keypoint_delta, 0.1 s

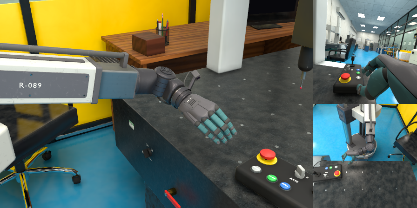R 180 435 694, 66 72 -19, 22 -43 -87, 34, tips 15 23 122, 21 71 123, 4 72 123, -12 72 120, -28 74 108. Camera 1250, -1 45 89, 100 1 0

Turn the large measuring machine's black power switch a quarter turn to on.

R445515520513490501511492510t500500500i500500500m500500500r500500500l500500500
